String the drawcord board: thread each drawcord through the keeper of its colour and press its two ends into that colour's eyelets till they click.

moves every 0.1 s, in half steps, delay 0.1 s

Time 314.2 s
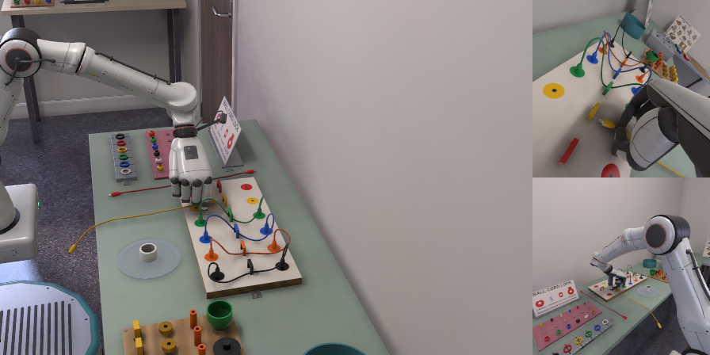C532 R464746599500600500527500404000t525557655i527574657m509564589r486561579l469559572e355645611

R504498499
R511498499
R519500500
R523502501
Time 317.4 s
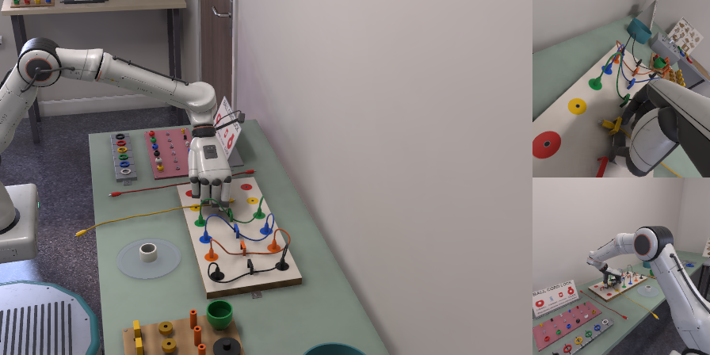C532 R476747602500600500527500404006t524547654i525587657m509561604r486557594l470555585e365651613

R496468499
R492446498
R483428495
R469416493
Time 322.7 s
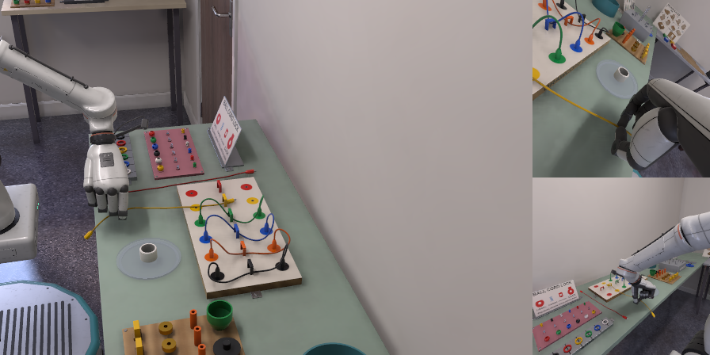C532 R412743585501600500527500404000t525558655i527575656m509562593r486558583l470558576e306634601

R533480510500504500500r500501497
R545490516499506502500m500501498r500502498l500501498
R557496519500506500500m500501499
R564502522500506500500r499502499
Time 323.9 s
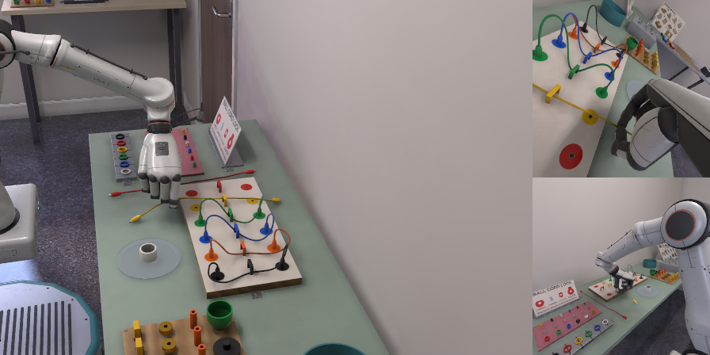C532 R447744597500600500516500401000t525557655i527575656m509564589r485561579l469560572e345640609

R538512514
R530510511
R521506506
R510502503
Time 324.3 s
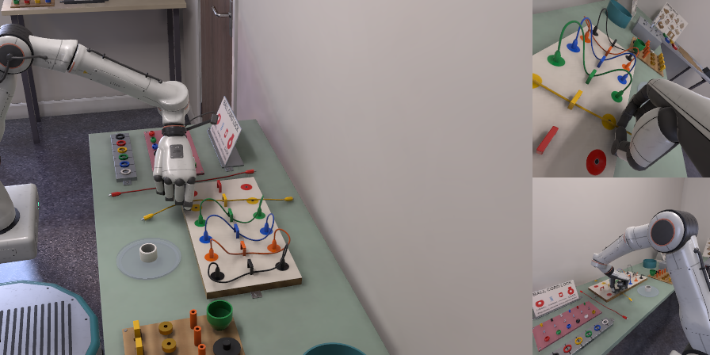C532 R455747600500600500516500401000t525557655i527575656m509564589r485561579l469560572e352643611

hold
hold
hold
Rr500501500
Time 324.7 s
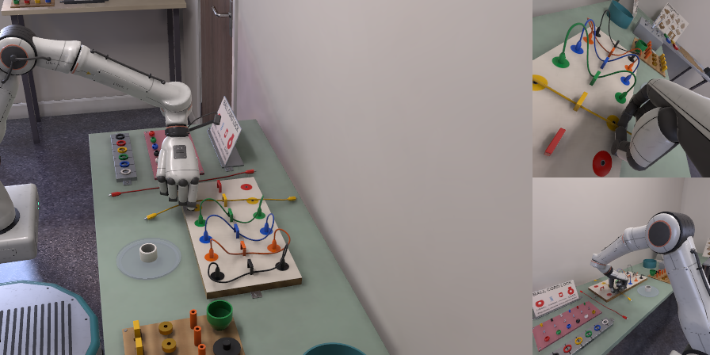C532 R456747600500600500517500401000t525557655i527575656m509564589r485561579l469560572e352643611

Rt500504497i500497498m500499503r500499502l501499502
Rt500494499i499507500m500499508r500498505l501498505
Rt500487500i498514500m500497512r500497511l502496508
Rt500487500i498514500m500499512r500498507l501497509
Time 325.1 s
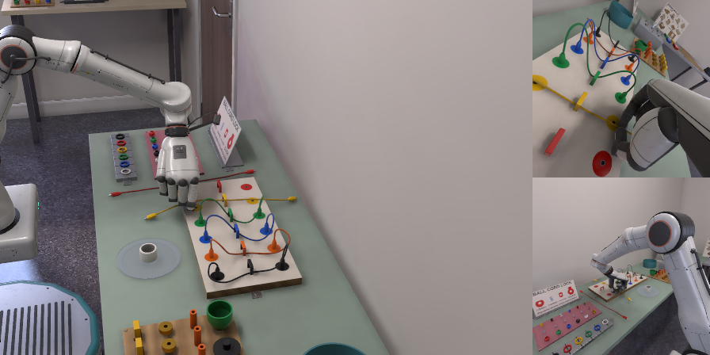C532 R456747600500600500517500401000t525554654i526579656m509563595r486559584l469558576e352643611

hold
Ri499502500r500500503
Rm500500501l500500502
R499496498t500501500r500500503
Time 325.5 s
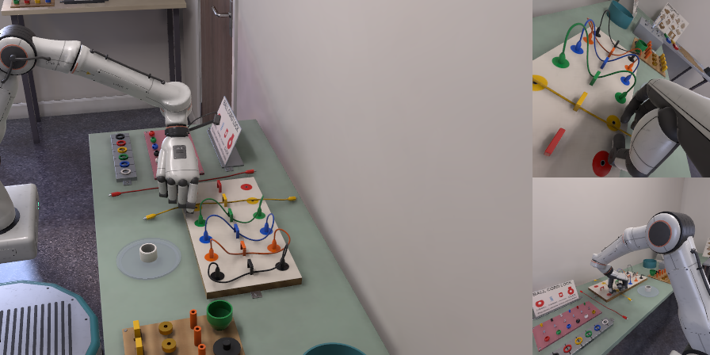C532 R456747600500600500517500401012t524543654i525591656m509562605r486557591l470555583e352643611

R499488498r500500502
R502474501
R511456503501498498500r500500501
R527442506501498496500
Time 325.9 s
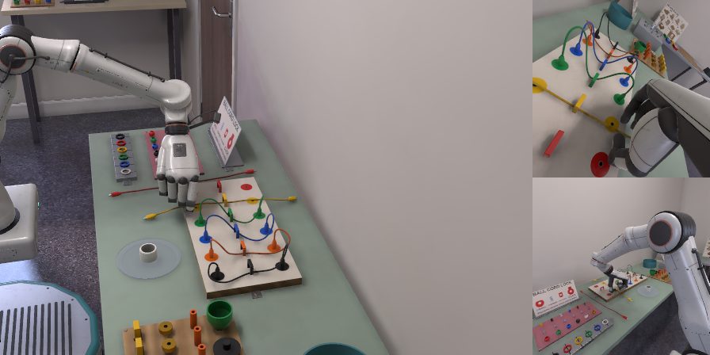C532 R456743600501600500517500401011t525544654i525590656m509561605r486557593l469555585e351643611

R550436513502498492500
R572440518502496488500
R587458522502496486500
R599478526505496485500
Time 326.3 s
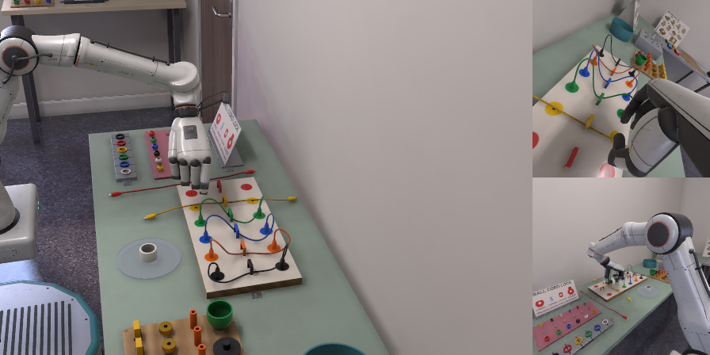C532 R470730603507600501519500402011t525544654i525590656m509561605r486557594l469555585e357646612

R605494526505496485500
R605500526503496484500
R605504526503496484500
R601512525503496484500
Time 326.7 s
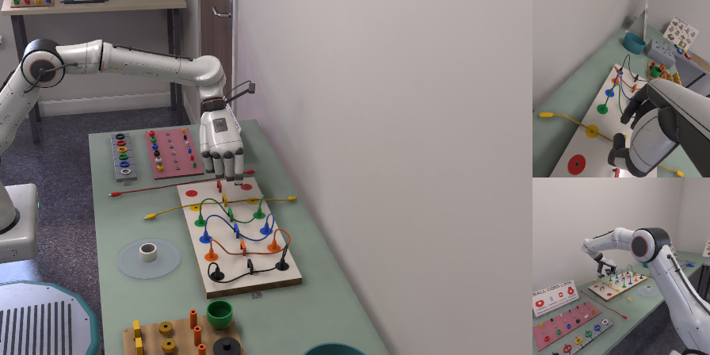C532 R490728609515599504521500402011t525544654i525590656m509561605r486557594l469555585e368654615

R588538521505496485500
R574560518504496487500
R553560512503498489500
R535548509503498490500
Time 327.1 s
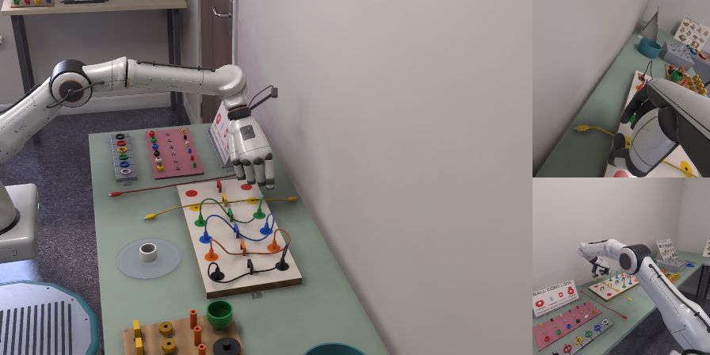C532 R511736614523597506524500403011t525544654i525590656m509561605r486557594l469555585e382669618

R518526503
R504508501
hold
hold
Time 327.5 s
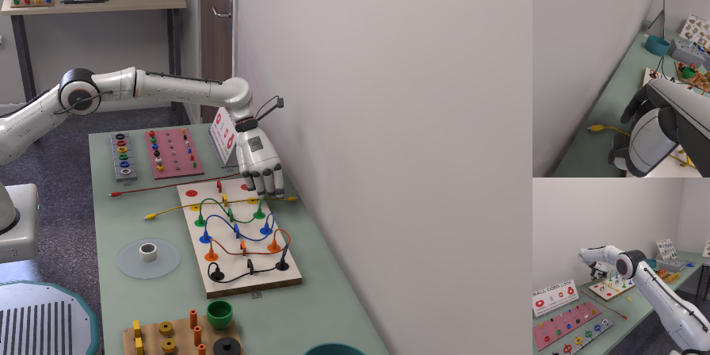C532 R516743615527596507525501403011t525544654i525590656m509561605r486557594l469555585e385673619

R504502499501492498500
R512506502501484498500
R518510501500476500500
R524510505500470500500
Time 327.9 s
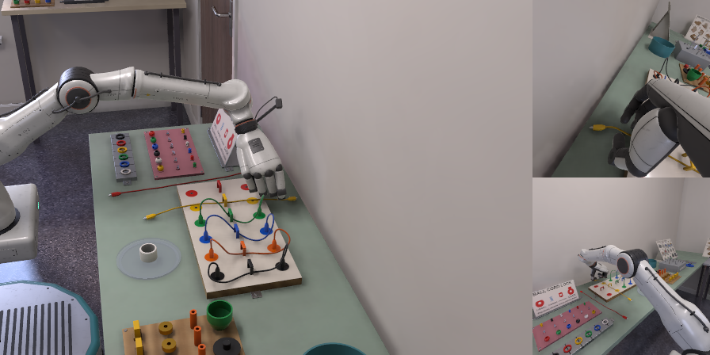C532 R517743616527596509531501405011t525544654i525590656m509561605r486557594l469555585e384672618

R526512504501466498500
R526512504501466496500
R525514501501470496500
R520514502501476498500
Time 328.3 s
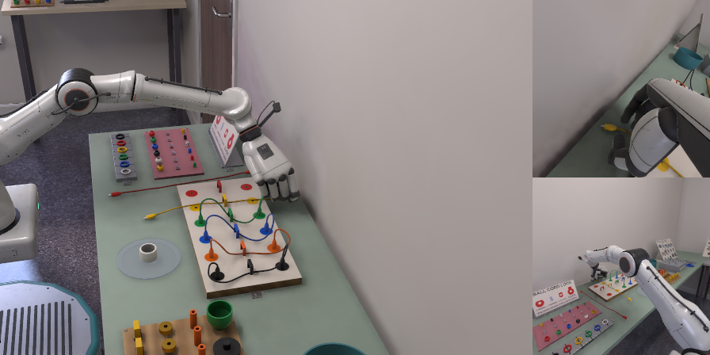C532 R524747617524596516555500417011t525544654i525590656m509561605r486557594l469555585e385672614

R513518500501486498500
R504520499501494498500
R501518498
R501514498
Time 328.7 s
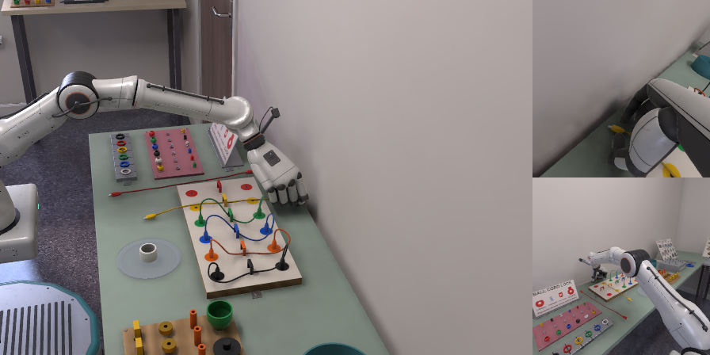C532 R526751617522596518563500422011t525544654i525590656m509561605r486557594l469555585e386673613

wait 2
Rt500499501
Ri500499501
Rt500504501i501496501
Ri501495500
